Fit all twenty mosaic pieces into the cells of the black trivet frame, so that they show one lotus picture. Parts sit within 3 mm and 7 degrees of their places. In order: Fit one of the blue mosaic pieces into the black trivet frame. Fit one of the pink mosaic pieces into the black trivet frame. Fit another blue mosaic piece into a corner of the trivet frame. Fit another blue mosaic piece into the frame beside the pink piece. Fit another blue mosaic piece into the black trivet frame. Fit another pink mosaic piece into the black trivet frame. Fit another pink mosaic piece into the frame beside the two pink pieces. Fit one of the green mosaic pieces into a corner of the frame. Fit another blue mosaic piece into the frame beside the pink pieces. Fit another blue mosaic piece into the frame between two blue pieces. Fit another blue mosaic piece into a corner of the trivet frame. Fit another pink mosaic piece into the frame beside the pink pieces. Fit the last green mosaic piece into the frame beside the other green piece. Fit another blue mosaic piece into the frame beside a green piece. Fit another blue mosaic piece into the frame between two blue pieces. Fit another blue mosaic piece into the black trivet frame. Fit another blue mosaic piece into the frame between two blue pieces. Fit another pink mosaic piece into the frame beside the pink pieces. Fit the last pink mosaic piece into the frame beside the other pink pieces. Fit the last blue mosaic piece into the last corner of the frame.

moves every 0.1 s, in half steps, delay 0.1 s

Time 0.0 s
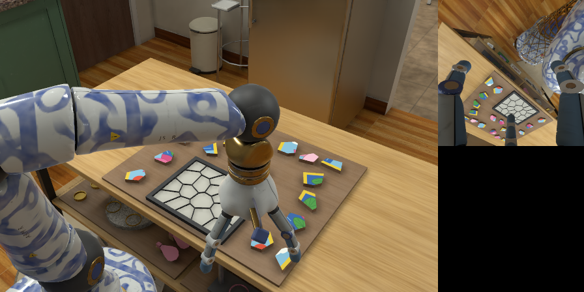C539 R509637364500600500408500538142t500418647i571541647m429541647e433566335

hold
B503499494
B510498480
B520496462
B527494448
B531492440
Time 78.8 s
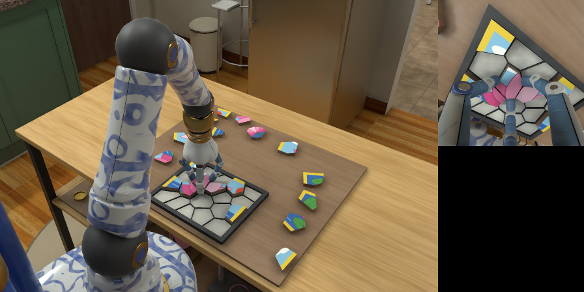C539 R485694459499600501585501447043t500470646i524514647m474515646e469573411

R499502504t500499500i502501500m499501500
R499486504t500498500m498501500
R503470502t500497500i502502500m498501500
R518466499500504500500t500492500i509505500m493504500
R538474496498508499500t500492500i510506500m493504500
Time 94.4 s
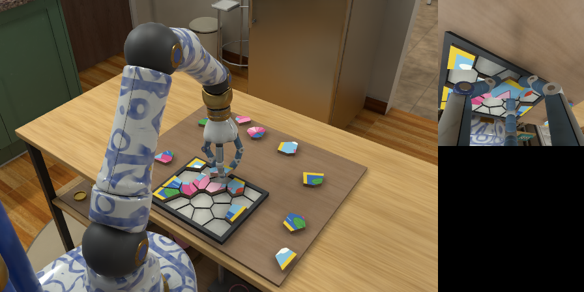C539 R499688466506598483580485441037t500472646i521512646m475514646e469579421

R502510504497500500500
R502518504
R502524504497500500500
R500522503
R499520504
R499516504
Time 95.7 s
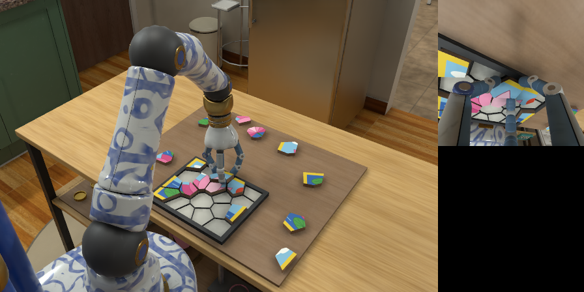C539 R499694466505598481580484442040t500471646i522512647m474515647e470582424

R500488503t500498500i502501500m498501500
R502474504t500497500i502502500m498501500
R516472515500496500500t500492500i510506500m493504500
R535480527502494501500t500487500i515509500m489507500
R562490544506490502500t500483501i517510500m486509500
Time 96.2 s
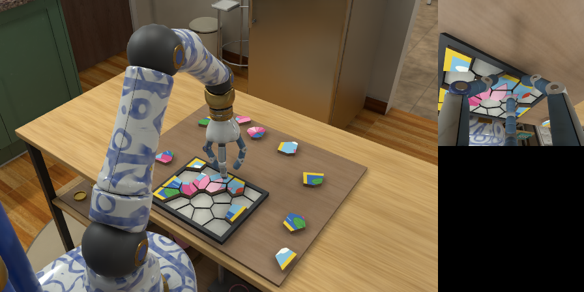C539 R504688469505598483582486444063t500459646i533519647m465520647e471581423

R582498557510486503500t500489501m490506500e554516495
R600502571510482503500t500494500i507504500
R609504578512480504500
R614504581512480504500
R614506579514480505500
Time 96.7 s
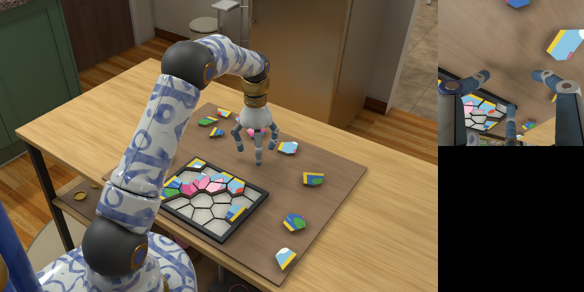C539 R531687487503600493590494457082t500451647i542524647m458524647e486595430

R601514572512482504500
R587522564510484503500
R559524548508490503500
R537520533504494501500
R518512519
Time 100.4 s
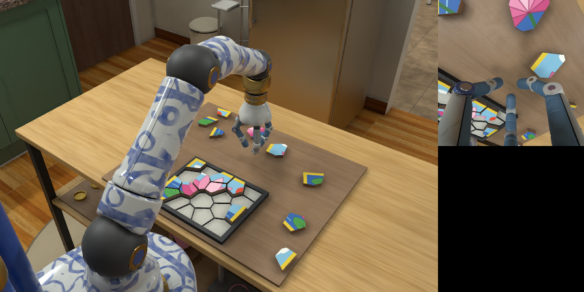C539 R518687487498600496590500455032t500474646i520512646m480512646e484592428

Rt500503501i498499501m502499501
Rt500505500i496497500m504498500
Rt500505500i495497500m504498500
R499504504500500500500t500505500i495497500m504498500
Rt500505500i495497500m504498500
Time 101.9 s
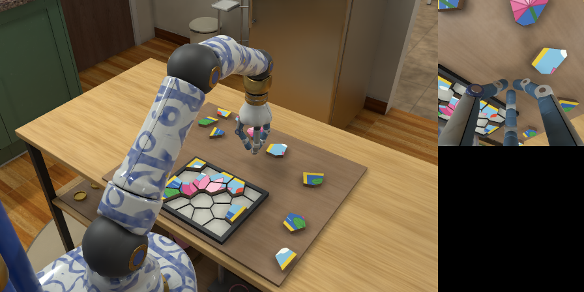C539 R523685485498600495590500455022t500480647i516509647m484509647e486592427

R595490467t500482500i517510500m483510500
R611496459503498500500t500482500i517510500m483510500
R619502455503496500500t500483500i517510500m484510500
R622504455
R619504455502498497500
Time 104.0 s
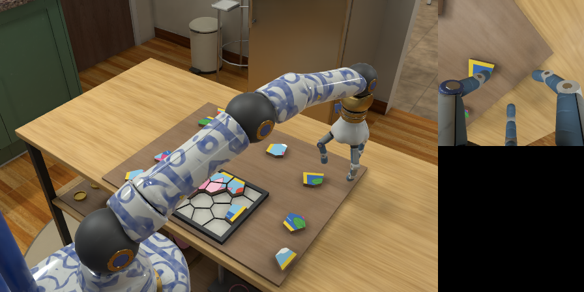C539 R575684467500600501591500460082t500452647i542525647m458525647e505614426

R498502506500500500500 B501555501
B502558501
B502558501
R502504504 B502554501
B502548500
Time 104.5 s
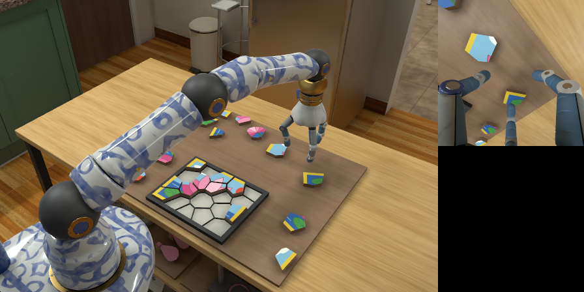C539 R551684487500600501592500460082t500452647i542525647m458525647e482614445

B502540500
B501531500
B501520501
hold
hold
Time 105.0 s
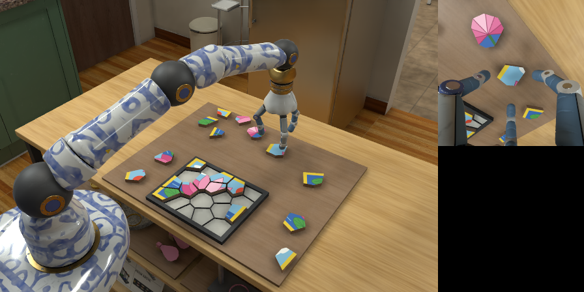C539 R538684498500600501592500460082t500452647i542525647m458525647e471614454

hold
hold
hold
hold
hold
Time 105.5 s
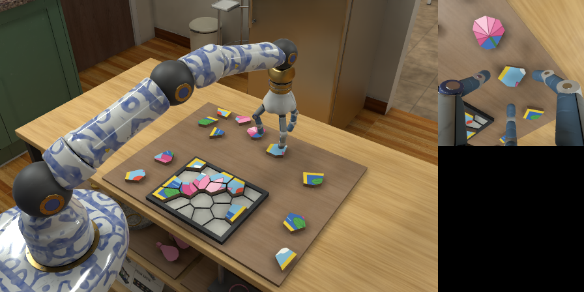C539 R538684497500600501592500460082t500452647i542525647m458525647e471614454

R502502504
R504504505
R506522505500502500500
R509538504
R509540504500502500500
R506532505
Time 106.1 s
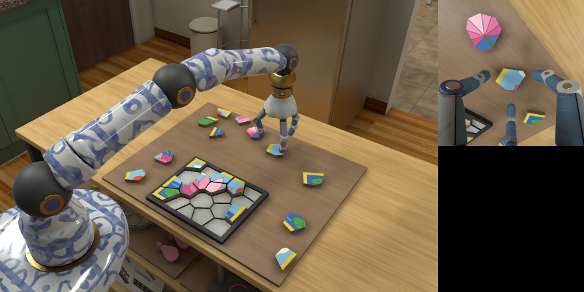C539 R540689497500600501591500459082t500452647i542525647m458525647e472617455

R504518505501502498500
hold
R500504503500500500500
hold
hold
hold
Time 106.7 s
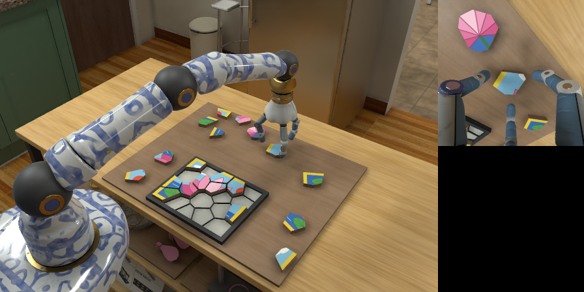C539 R540691497500600501591500458082t500452647i542525647m458525647e473617455

hold
R504512505t500505500i496497500m504497500
R505520504
R503526502t500505500i496497500m504498500
R502524501t500505500i496498500m505498500
R502518504t500506500i495498500m505498500
R502512504t500506500i495498500m505497500
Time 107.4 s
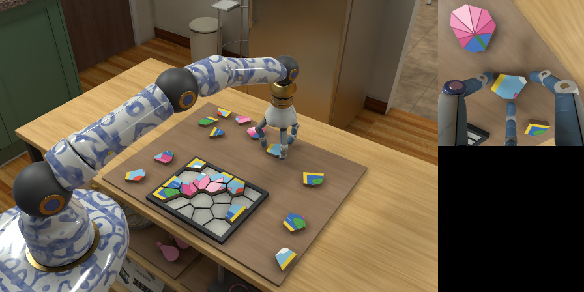C539 R540696497500600501591500458067t500459647i537521647m464521647e473619455

Rt500506500i495497500m505497500
Rt500506500i495497500m505497500
Rt500506500i495497500m505497500
Rt500501500i495497500m501499500
Rt500504499i497498499m504497499
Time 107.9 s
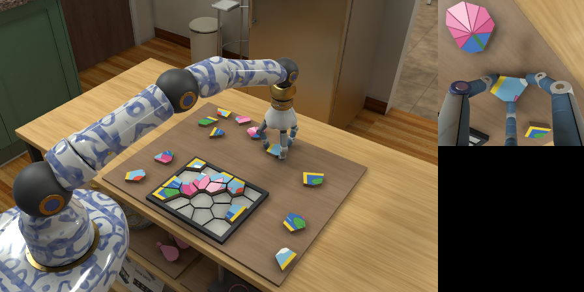C539 R540696497500600501591500458056t500465648i531518647m468519647e473619455

Rt500507497i492495497m508495497
Rt500511497i489493496m513492496
Rt500511497i488493496
R502500504
R502486504t500510497
R498472503
R484466498
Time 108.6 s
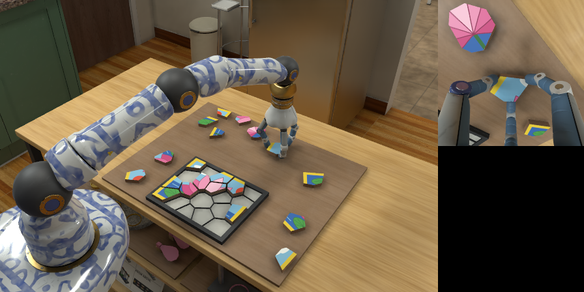C539 R540693497500600501591500458054t500467647i531518647m469518647e473617455

R466470489497504500500
R440476477497506500500
R415482466494508501500
R397490457494508501500
R387498454493510500500
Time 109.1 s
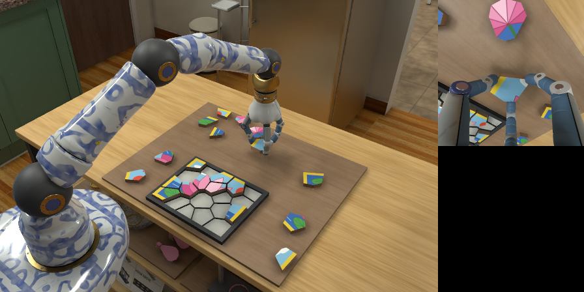C539 R519687488501600498588498453054t500467647i531518647m469518647e460594450

R381502452492510501500
R378504453492510501500
R377504454493510502500
R381504455493512502500
R395506460493510502500
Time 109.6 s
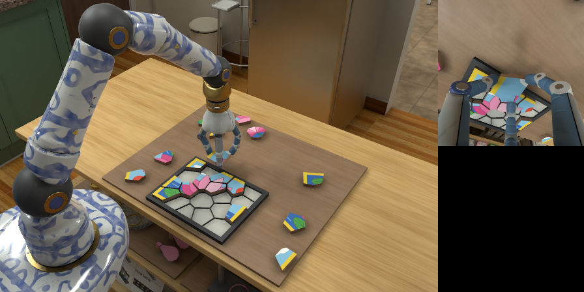C539 R488687475502600493584495446054t500467647i530518647m469518647e441576442

R411510468493508502500
R439510481
R463508489496504502500
R484506498496502502500
hold
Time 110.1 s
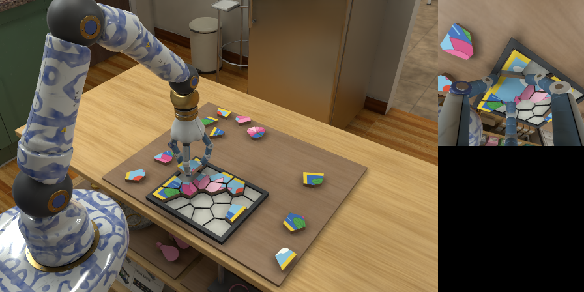C539 R476689470501599490582494443054t500467647i530518647m469518647e433572439

R499502504
hold
hold
hold
hold
R502506504497500508500
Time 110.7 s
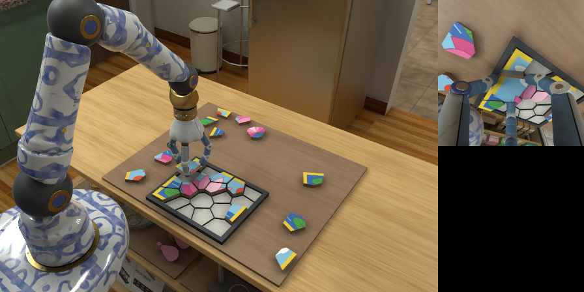C539 R476688470500599489582494443054t500467647i530518647m469518647e433572439

R502508504493500512500
R502514504493500512500
R502516504497500508500
R502518504
R500518503499500502500e517498480
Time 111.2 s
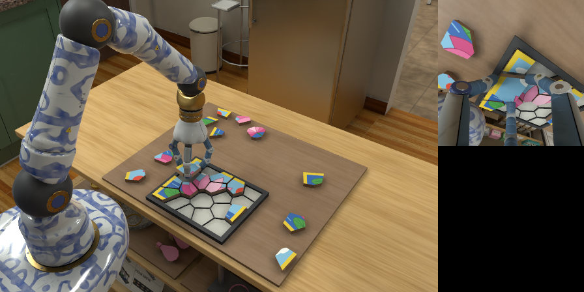C539 R476691470493599486582498443054t500467647i530518647m469518647e438575442

R500516503
R500512503
R499508504
hold
hold
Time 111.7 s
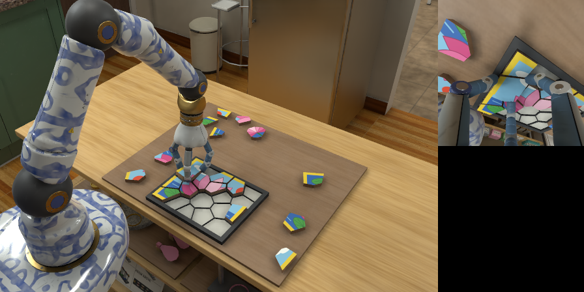C539 R476693470492599486582498443054t500467647i530518647m469518647e439576443

hold
Rt500505499i494496499m506496499
R500504503t500501500i499500500m501500500
Rt500499500i501500500m499500500
R499502504t500498500i501501500m499501500
R501488506t500498500i502501500m498501500
R502472507t500497500i502501500m498501500
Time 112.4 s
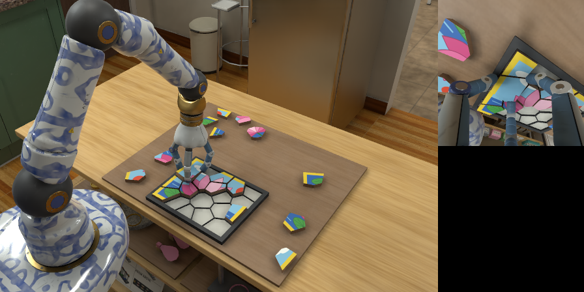C539 R476693470492599486582498443058t500464647i532519647m467519647e439575442

R505470519501492498500t500493500i505503500m495503500
R511480538501484498500i504502500m496502500
R519492567502474497500
R526500588505466496500
R531502604506458495500
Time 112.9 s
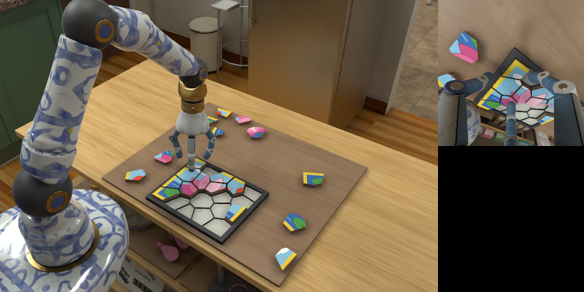C539 R479687480496599487589498455069t500458647i536521647m463522647e439577446

R536502615506452495500
R537504621508450496500
R535504622510450497500
R535504622510450497500
R538504622510448497500
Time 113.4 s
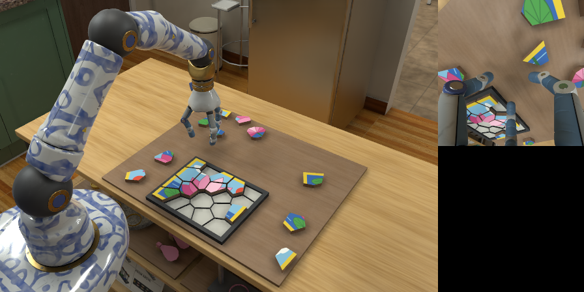C539 R489687512504600494600496501069t500457647i537521647m463522647e447591459

R540504623511448498500
R538506622511450498500
R535514612510456500500
R531524599510462500500
R526526572508474499500
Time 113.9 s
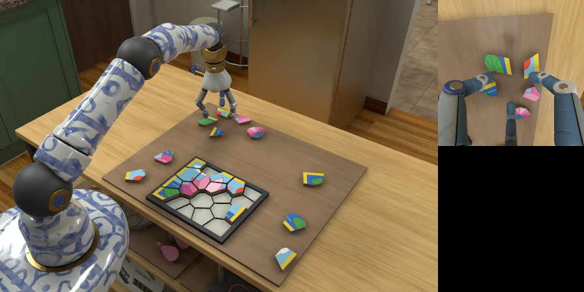C539 R499689540504600504591495541069t500457647i537521647m463522647e454616473

R518520549506484499500
R511512528
hold
hold
hold
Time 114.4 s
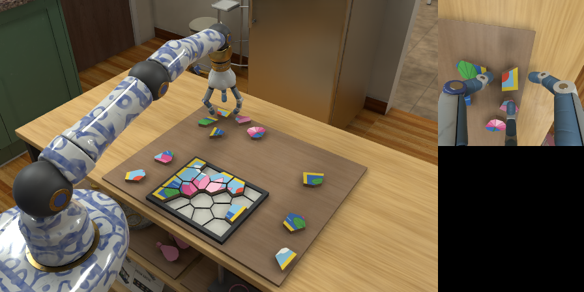C539 R500691545504600507588493547069t500457647i537521647m463522647e454625476

hold
hold
hold
R507508510t500506500i495497500m505497500
R507514510500500503500
R507520510t500506500
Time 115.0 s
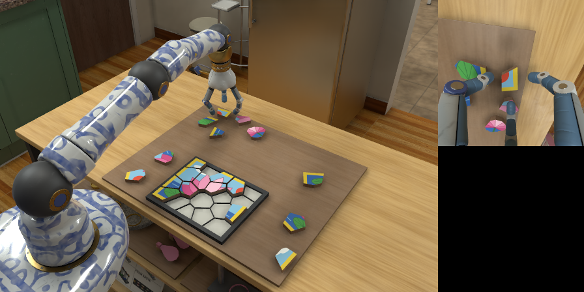C539 R501693545503600508588494547060t500462647i533519647m467520647e455626476

R506520509499500502500t500506500i495497500m505497500
R504518511t500506500i495497500m505497500
R504516511t500506500i495497500m505497500
R506514509t500506500i495497500m505497500
R506510509t500506500i495497500m505497500
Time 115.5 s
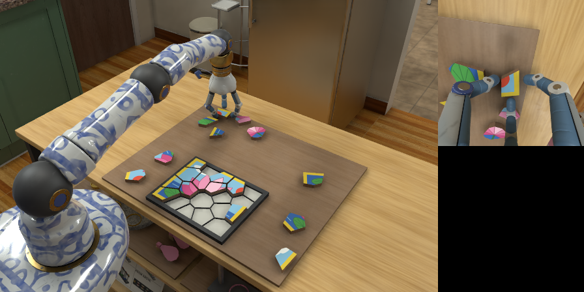C539 R500696545502600507588495547046t500470647i527516647m472516647e455628476

R506506512t500506500i495497500m505497500
Rt500506500i495497500m505497500
Rt500506500i495497500m505497500
Rt500503499i497498499m503498499
Rt500506497i493495496m507496496
Rt500509495i489493494m511493494
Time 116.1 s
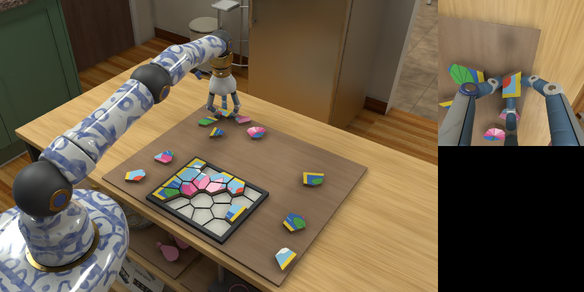C539 R500696545502600507588494547035t500476648i523514648m477514648e455628477

Rt500510496i488493495m512493495
hold
R506500509
R506486509t500508497i491494496m509495496
R507472508t500506498i493495497m507496497
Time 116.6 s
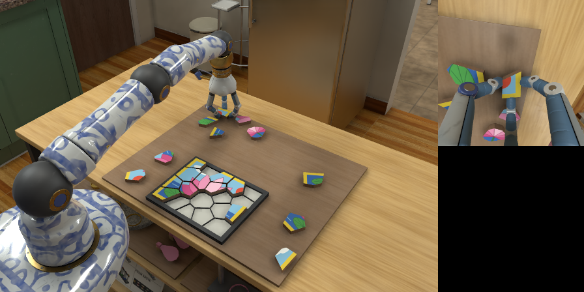C539 R501695545503600507588494547033t500477647i522513646m478513646e455627476

R509468492
R511470468499502502500
R516476436498504503500t500507497i492494496m508495497
R519484412498504503500i491494496m509495497
R524494393496504502500t500508497i490493496m510494496e527386395
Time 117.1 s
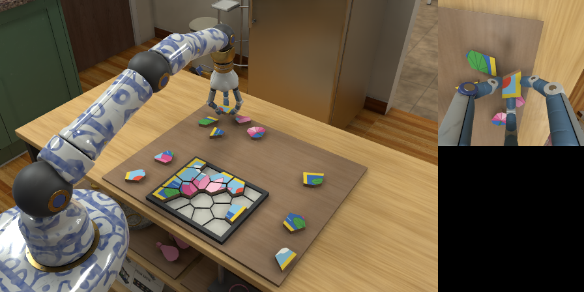C539 R503688532502600507589495545034t500476647i522513646m478513646e457609466

R524500383496506502500t500509496i489493495m511494495
R525504378496506502500
R524506375495504504500m510494496
R524506375496504505500
R524506375496506505500
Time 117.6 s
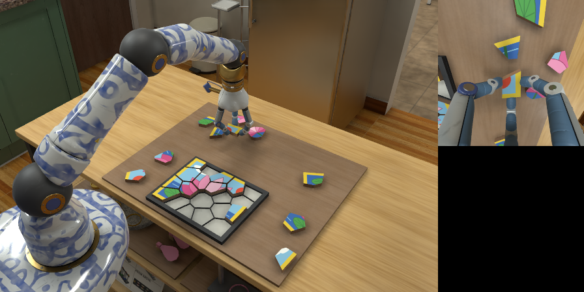C539 R509687503502600505591497542033t500476646i522513646m478513646e459591446

R523504377496506502500
R523504377496506502500
R523504377496506502500
R525506378496504502500
R521508393496504502500
